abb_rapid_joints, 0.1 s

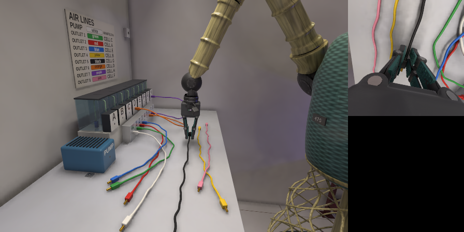R joints 146 -5 0 122 10 -24 91, 618 -195 47, 0 0 -100, 99 -13 0, 13. Torso joints 528. Base. Camera 689 629 379, 0 -96 -29, -100 0 1
MoveAbsJ [145.8,-5.1,0.1,122.3,10.4,-23.7,90.9], vmax, fine, tool0;
g_MoveTo 12.9;
Set_torso [528.1];
Set_base [0.0,0.0,0.0];

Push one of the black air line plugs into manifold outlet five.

MoveAbsJ [150.4,-3.2,0.1,121.4,5.7,-29.0,87.1], vmax, fine, tool0;
g_MoveTo 0.0;
Set_base [-0.1,0.0,0.0];
